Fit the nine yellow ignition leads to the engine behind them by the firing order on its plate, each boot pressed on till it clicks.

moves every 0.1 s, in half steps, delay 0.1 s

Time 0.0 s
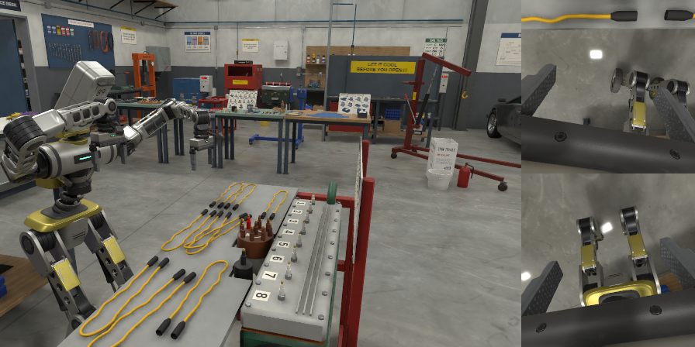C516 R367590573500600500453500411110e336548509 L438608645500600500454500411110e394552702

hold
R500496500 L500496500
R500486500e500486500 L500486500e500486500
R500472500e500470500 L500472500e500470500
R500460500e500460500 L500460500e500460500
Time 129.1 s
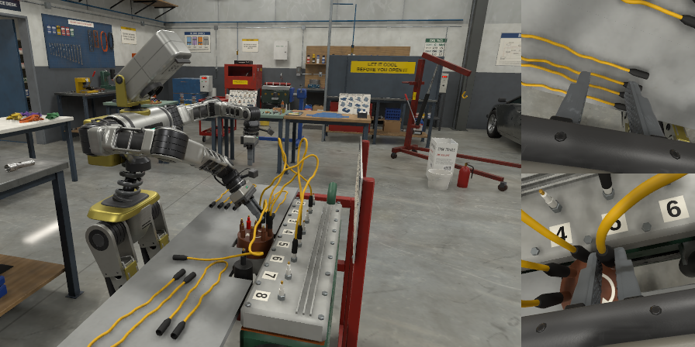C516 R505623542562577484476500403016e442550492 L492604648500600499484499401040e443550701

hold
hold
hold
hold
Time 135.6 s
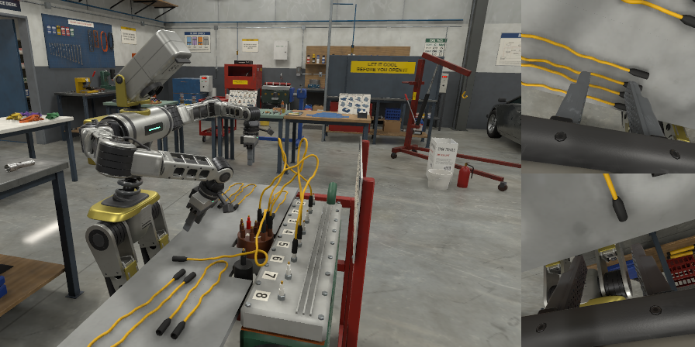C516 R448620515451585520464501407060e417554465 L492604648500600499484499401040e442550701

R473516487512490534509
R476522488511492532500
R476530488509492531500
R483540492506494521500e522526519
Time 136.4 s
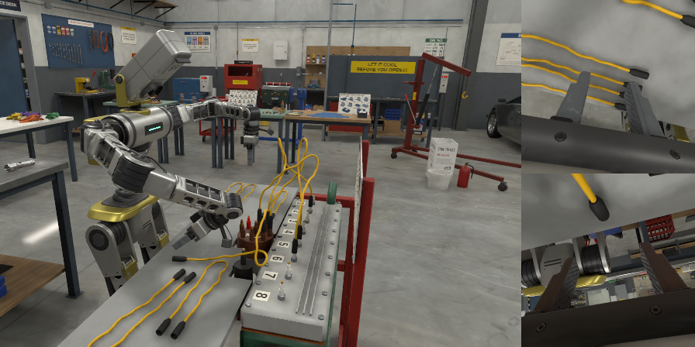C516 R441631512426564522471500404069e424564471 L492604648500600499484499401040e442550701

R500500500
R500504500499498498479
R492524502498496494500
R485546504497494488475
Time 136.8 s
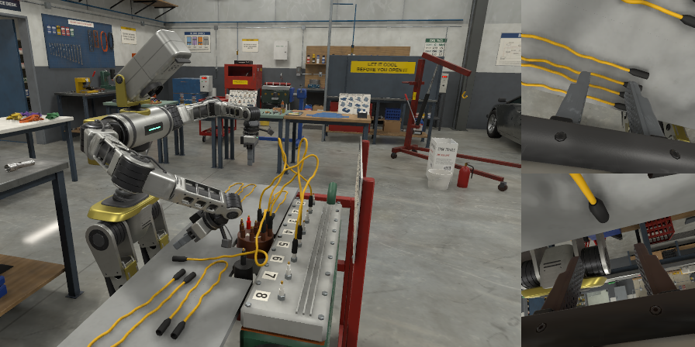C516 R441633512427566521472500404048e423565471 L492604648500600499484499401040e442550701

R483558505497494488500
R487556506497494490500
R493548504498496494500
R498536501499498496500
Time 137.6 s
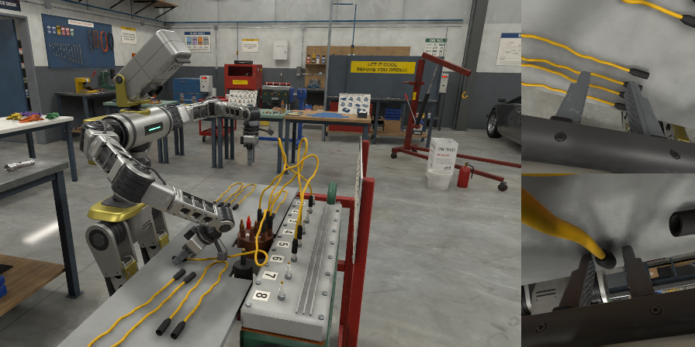C516 R438648513432571516477500403032e423571472 L492604648500600499484499401040e442550701

hold
R500500500
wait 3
R500472500
R504442499499500498500
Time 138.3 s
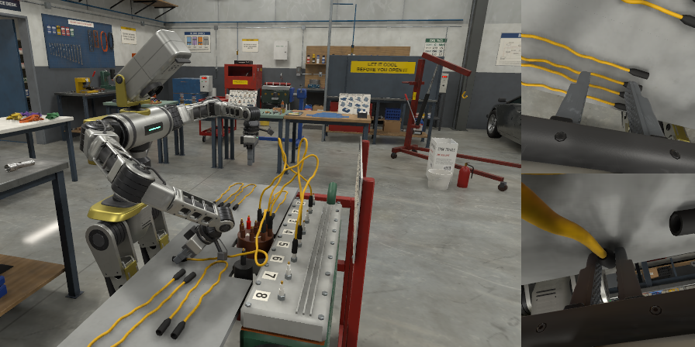C516 R438647513432571516477500403017e422570471 L492604648500600499484499401040e442550701

R516422489497500490500e483450478
R526416480497500480500e478440475
R538422471494500471500
R546434464491500467500
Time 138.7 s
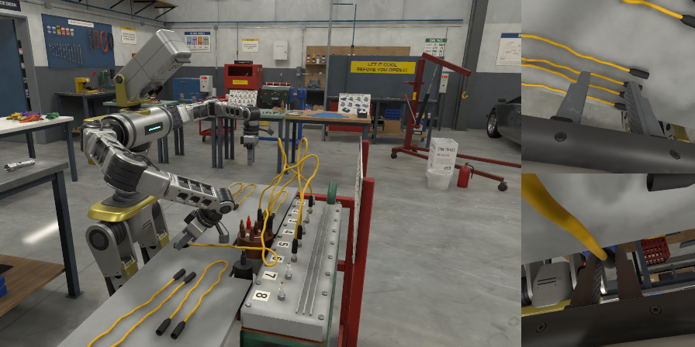C516 R442631510440579515477500403017e417558466 L492604648500600499484499401040e442550701

R549442461490500465500
R553446458492500463500
R554450456492500463500
R558456455492500463500
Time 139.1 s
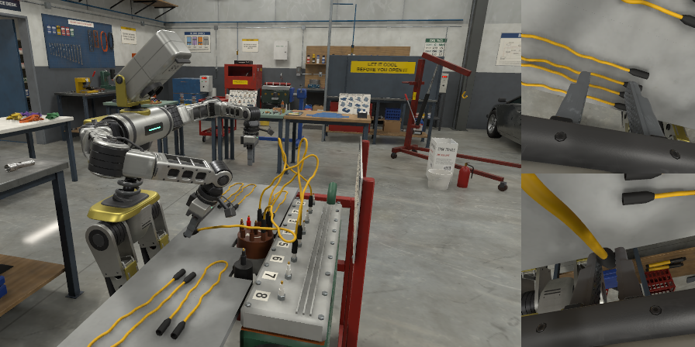C516 R453618501463593509476500403017e410551462 L492604648500600499484499401040e442550701

R562464454490500463500
R565472451489500461500
R570482445491500461500e484488494
R573490442492502463500
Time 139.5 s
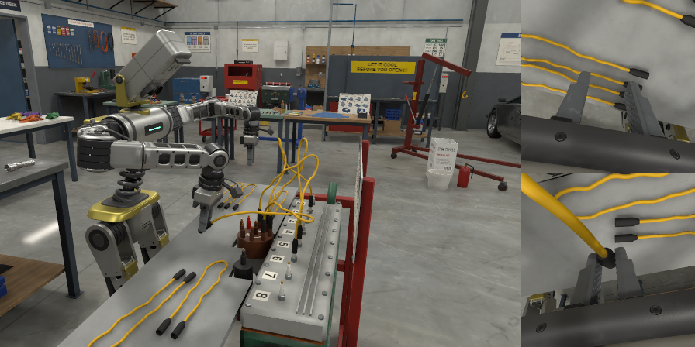C516 R466611491491600502477500403017e406548460 L492604648500600499484499401040e442550701

R573496442492502463500
R572500445489500461500
R568502448489500461500
R565506451491500461500
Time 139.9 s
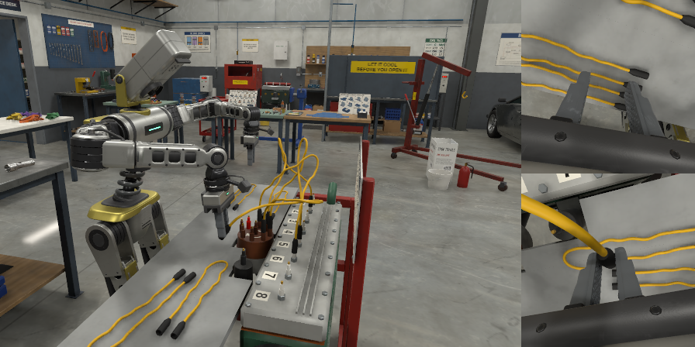C516 R482610478518598495476500403017e403549459 L492604648500600499484499401040e442550701

R560508454491500461500
R556506455491500461500
R555506458492500463500
R555510460492500463500
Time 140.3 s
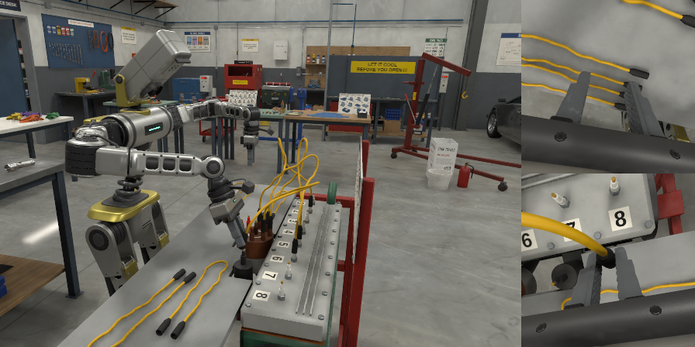C516 R495611468545589489476500403017e401552458 L492604648500600499484499401040e442550701

R556526462491502467500e507516502
R555542466492500473500
R556550476498500484500
R554550485
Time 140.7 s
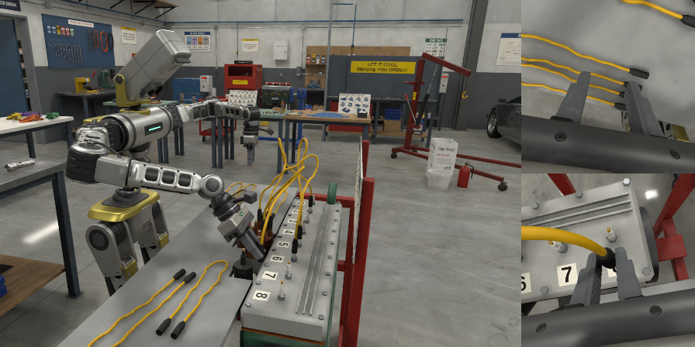C516 R507617460563576484476500403017e405557459 L492604648500600499484499401040e442550701

R551534490
R543518490
R526506495
hold
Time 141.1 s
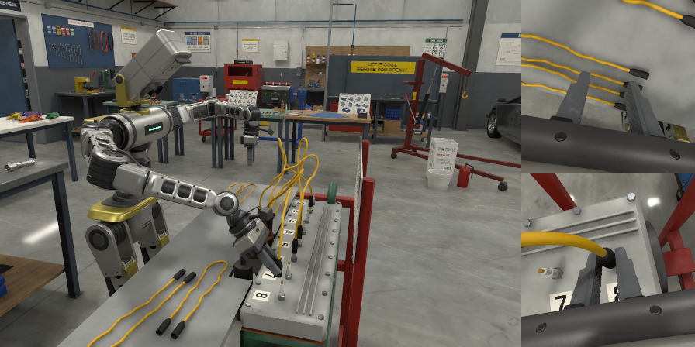C516 R517624458564576484476500403017e414560464 L492604648500600499484499401040e442550701

R500500500
hold
hold
hold
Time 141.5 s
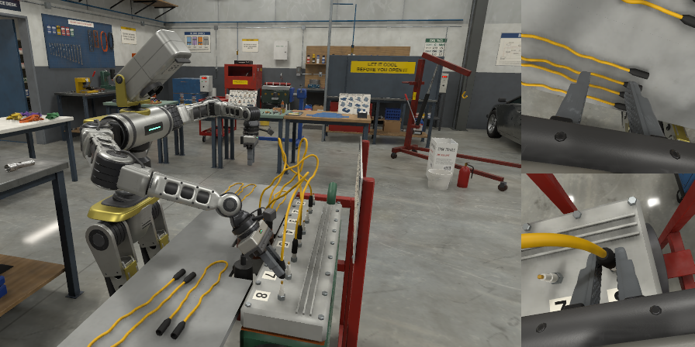C516 R517624458564576484476500403017e414560464 L492604648500600499484499401040e442550701

hold
hold
hold
hold
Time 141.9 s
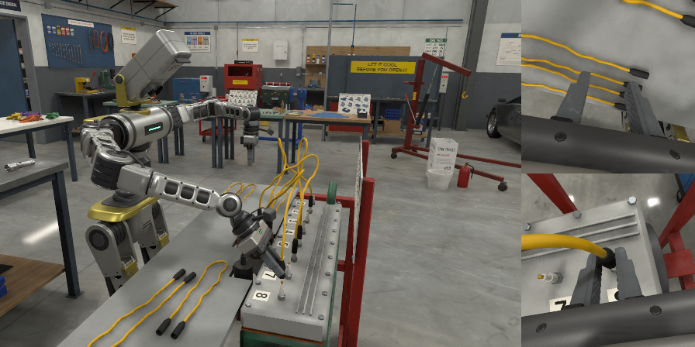C516 R517624458563576484476500403017e414560464 L492604648500600499484499401040e442550701

R500508500
R500516500
R500520500
R500518500
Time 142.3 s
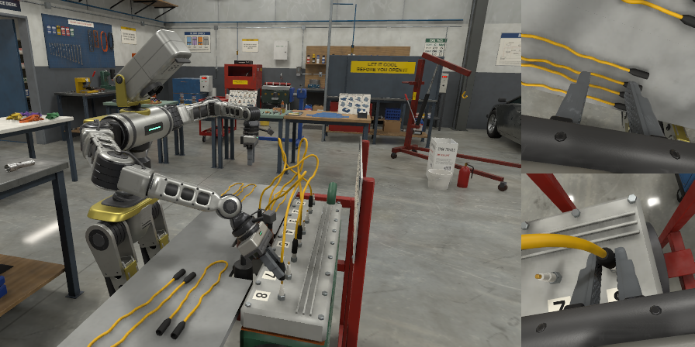C516 R517626458563576484476500403017e414561464 L492604648500600499484499401040e442550701

R500518500
R500516500
R500516500
R500514500
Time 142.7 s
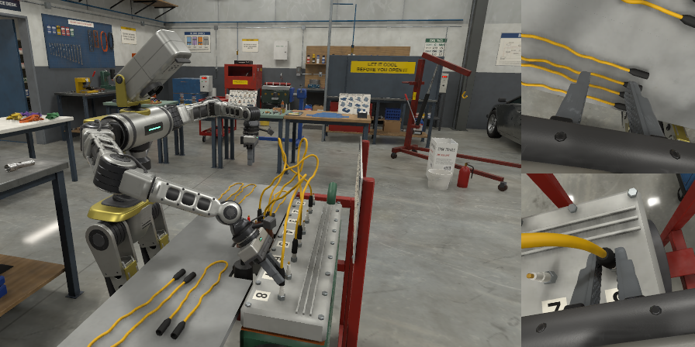C516 R518630458564576484476500403017e415563465 L492604648500600499484499401040e442550701

hold
hold
R498526499
R498540499
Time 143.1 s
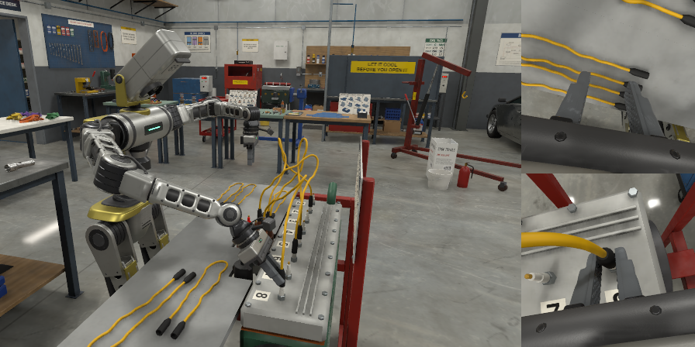C516 R518630458564575484476500403017e415564465 L491604648500600499484499401040e442550701

R498548499
R498552499
R498556499
R498560499
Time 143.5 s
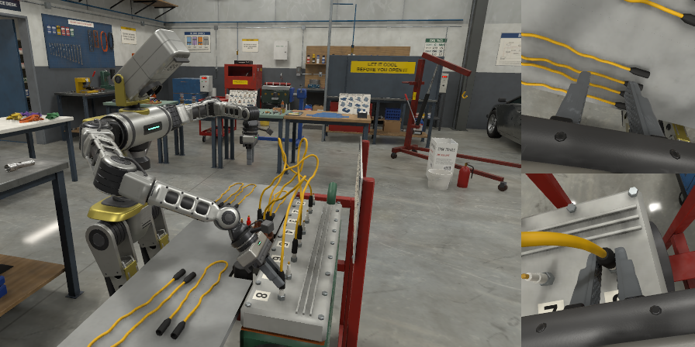C516 R518631458567573484476501403017e415565465 L491604648501600499484499401040e442550701

hold
R498550499
R498536499
R498518499
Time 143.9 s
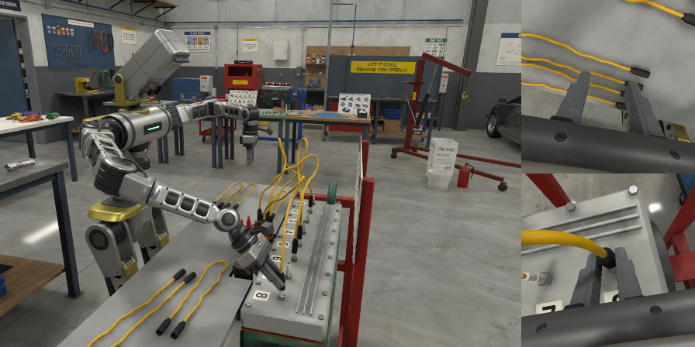C516 R518632458566573484476501403017e415565465 L491604648500600499484499401040e442550701

R498504501
R498494501
R498490501
hold
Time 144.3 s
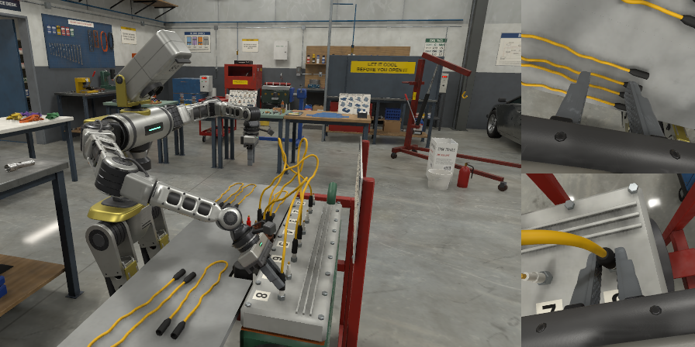C516 R518632458564576484476500403017e415564465 L492604648500600499484499401040e442550701

hold
hold
R498490501500500500510
hold
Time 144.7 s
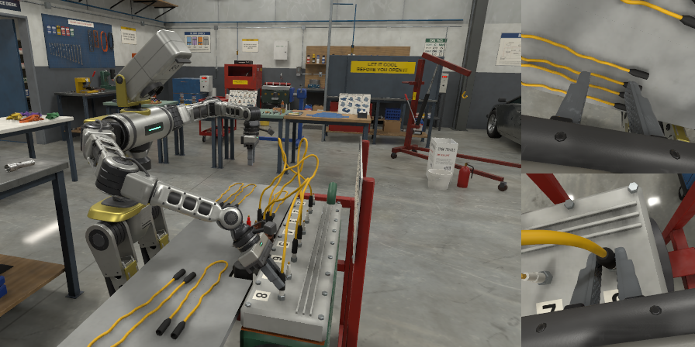C516 R518632458563576484476500403027e416564465 L492604648500600499484499401040e442550701

hold
hold
R492492500 L499504498501496504500
R474476505 L495506495504488507500
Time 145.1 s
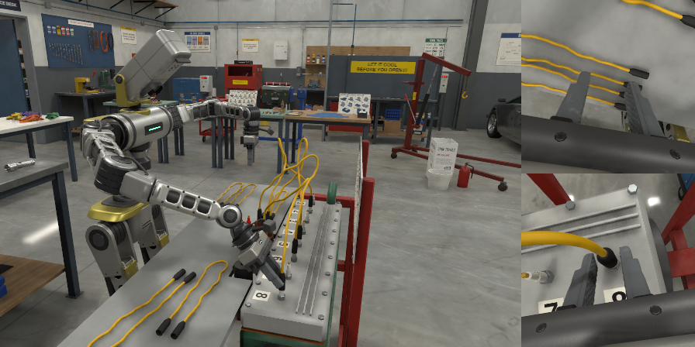C516 R517631458563576484476500403027e414563464 L492604648499600499485499401040e443549701

R459458509 L492510492503478512500
R452440513 L488514487502472516500
R445432518501500504500 L488516487499468519500
R439432525503500512500 L488516487499466519500
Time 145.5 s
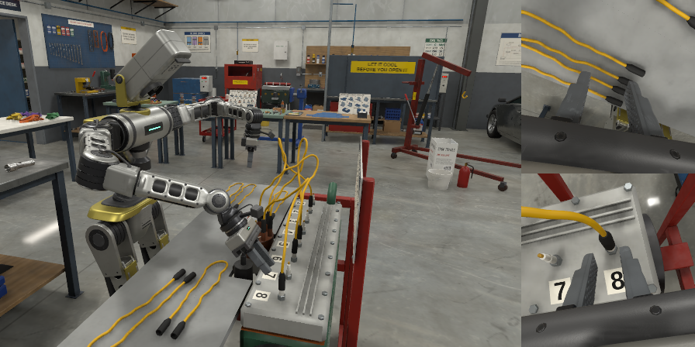C516 R507619461563576484476500403027e403558459 L489607645488599500505500400040e447549698

R436448537506500521500e466464489 L488516487497466519500e509500495
R434470547506500529500 L487516485497468519500
R431488557506500528500 L487516485495468520500
R424494563505498517500 L487516485493466519500
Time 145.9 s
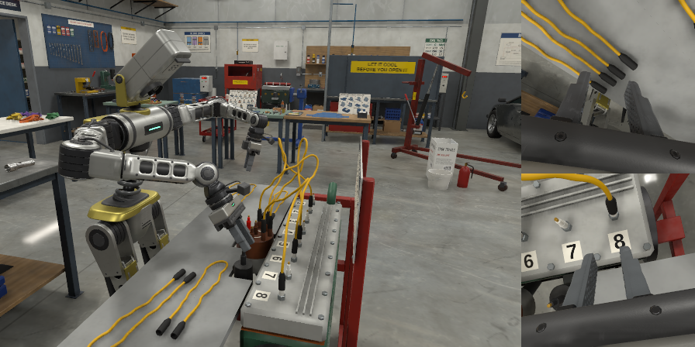C516 R492611470549586487475499403027e397552457 L487611642474596493529501404040e450549696

R419494566503500510500 L487514485492466517500
R417496567501500504500 L488514487492468517500
R416498565501500502503 L490514486490468517500
R413496560502500506500 L487516485488466518500
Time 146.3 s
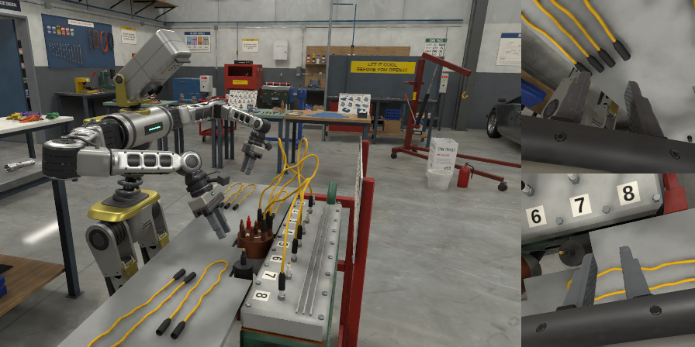C516 R475610484546588488476500403030e388552455 L484614639465591479552501415040e449551697

R420480535504502513509 L487516485488466516503
R434458495507504525500 L487516485487468514500
R445456468509506533500 L489514484487468514505
R450472456512506536500 L489514484485468514500
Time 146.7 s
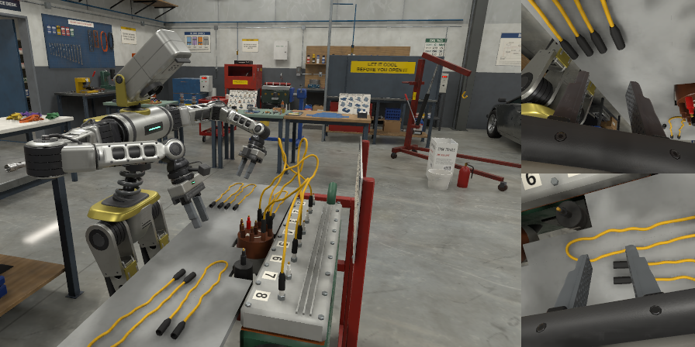C516 R460603485532594490473499404039e380551454 L481617635462584462572500430046e446553699

R454490453512506536500 L487516485485466513506
R458504454512506534500 L487516485484466511500
R462510459509506531500 L489514484484468511508
R470512467507504525500 L490514486482468509500
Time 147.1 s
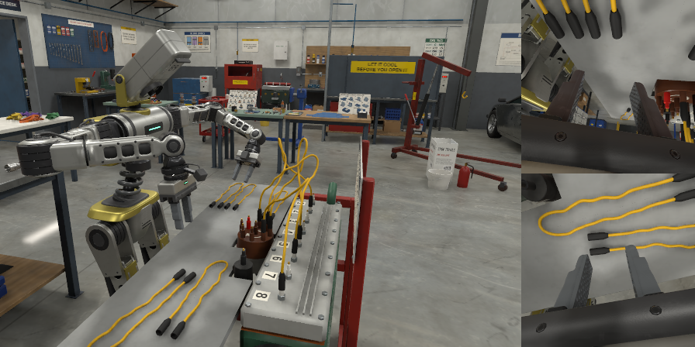C516 R450602476507600498469500405039e378551454 L479620632467576444587500450060e441555702

R481508478504504515500 L490518486481468507508
R492504492 L488524487483468507500
L490534488485474506500
L494546493490484503500
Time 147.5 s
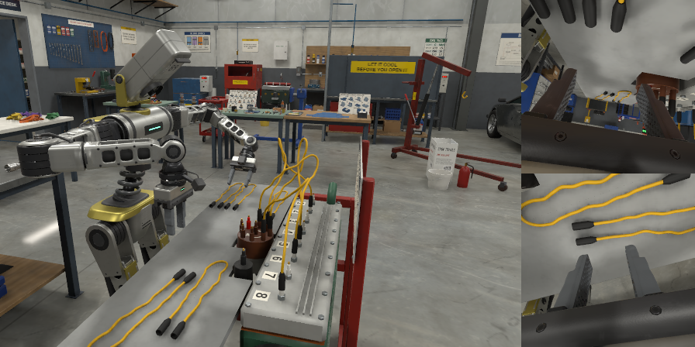C516 R448603473500600500467500406039e378551454 L477626629478566428596500471068e435557704

L499544498496492501500
hold
L500506500
hold
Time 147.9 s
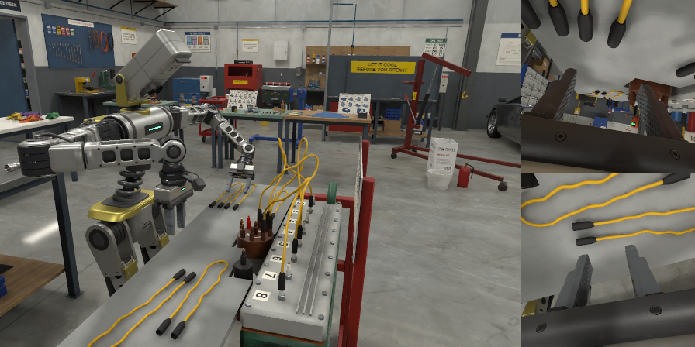C516 R448604473500600500467500406039e378551454 L477631629480565426597500474068e437558704

hold
hold
L498522492500500500480
L496548487500498500464
L496560485
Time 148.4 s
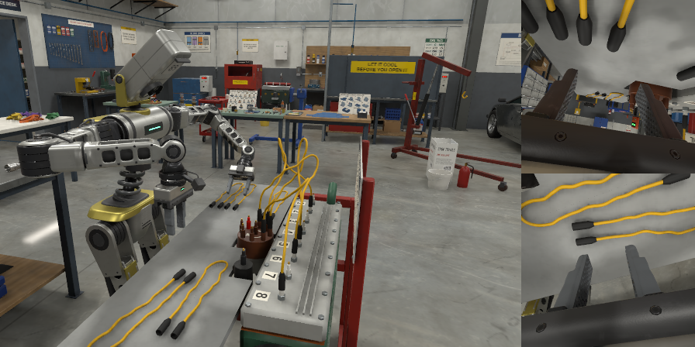C516 R448604473500600500467500406039e378551454 L476636627480565426597501475035e440559703

L497556488
L496548495
L499536498
L500520500
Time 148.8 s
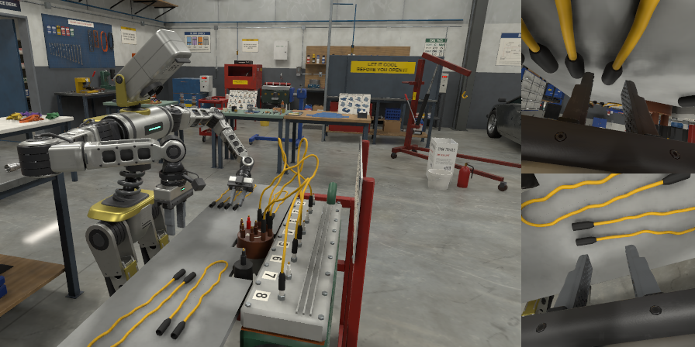C516 R448604473500600500467500406039e378551454 L475647626481565426597501475032e445562699

hold
R499500498
L500500500500498500468
hold
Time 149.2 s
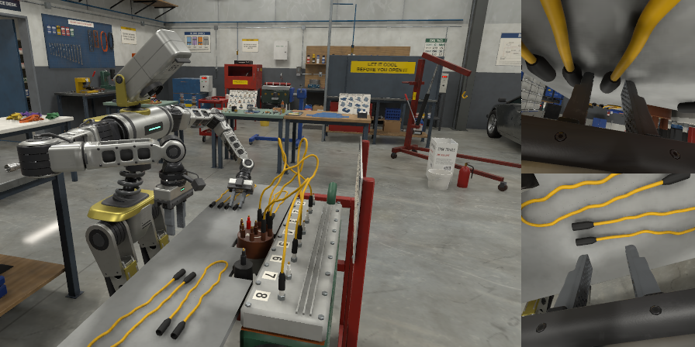C516 R448603473500600500467500406039e378551454 L476648626481565426597500476016e445563699

L500500500500500500500
hold
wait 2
L500470500
L501440498
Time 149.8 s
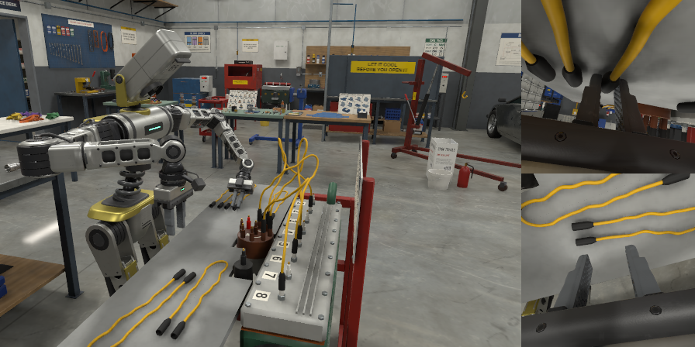C516 R448604473500600500467500406039e378551454 L476645626481565426597500476016e444562700

L506416492502500499500
L512404482502502499500
L518400474502502499500
L520400467504502499500
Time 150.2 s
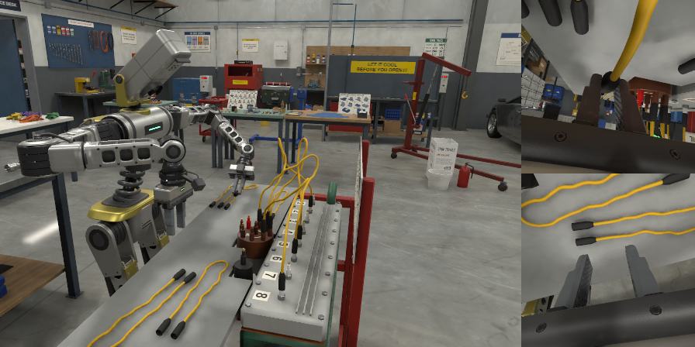C516 R448604473500600500467500406039e378551454 L478626622481566427597500475016e438557703

L523398464506504498500
L523400462506508498500
L522406459510514497500
Re501500502 L517414458515520496500e557470467
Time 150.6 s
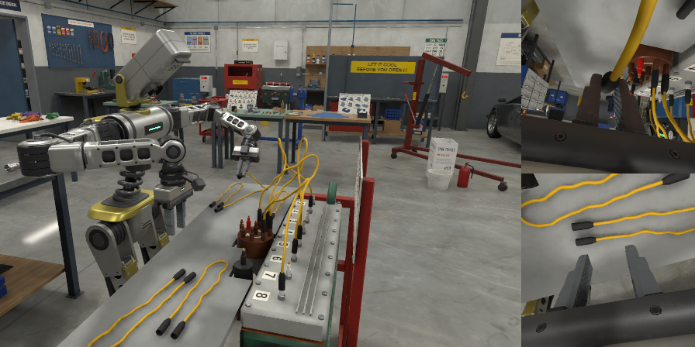C516 R448603473500600500467500406039e378551454 L483604614478570432595500469016e443554701

L513436463519524493500
L506460469520528490500
L500484477520530490500
L495500483521532488500
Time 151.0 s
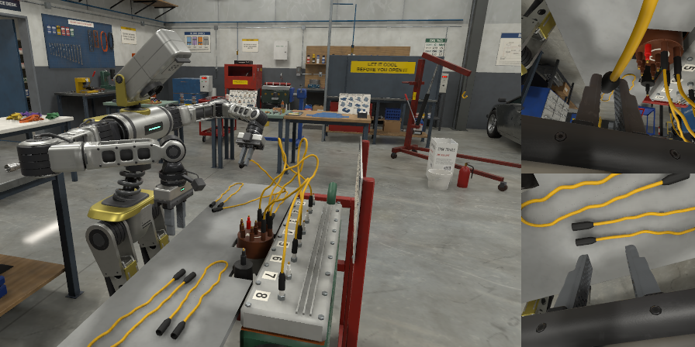C516 R448603473500600500467500406039e378551454 L484595608471581449587500450016e455548692

L494508485519532486500
L492510486519530486500
L492512486519530486500
L492512486517530485500
